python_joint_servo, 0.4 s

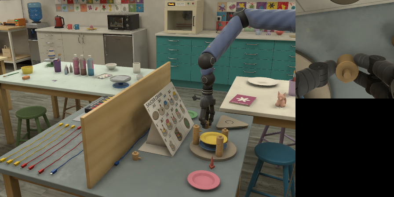R joints 93 42 -121 115 -62 -10 -99, 631 -228 71, 0 1 -100, -19 -98 -1, 24, tips 0 -23 176, 15 22 178, -15 23 178. Torso joints 784. Base. Camera 312 1338 786, 37 -86 -34, -92 -39 -2
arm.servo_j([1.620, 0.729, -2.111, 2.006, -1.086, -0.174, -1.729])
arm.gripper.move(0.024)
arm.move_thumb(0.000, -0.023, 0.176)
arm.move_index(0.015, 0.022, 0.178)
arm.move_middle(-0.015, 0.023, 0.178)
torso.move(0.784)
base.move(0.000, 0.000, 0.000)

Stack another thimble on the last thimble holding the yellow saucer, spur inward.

arm.servo_j([1.623, 0.723, -2.019, 2.119, -1.193, -0.180, -0.995])
arm.gripper.move(0.009)
arm.move_thumb(0.000, -0.012, 0.172)
arm.move_index(0.015, 0.015, 0.175)
arm.move_middle(-0.015, 0.015, 0.176)
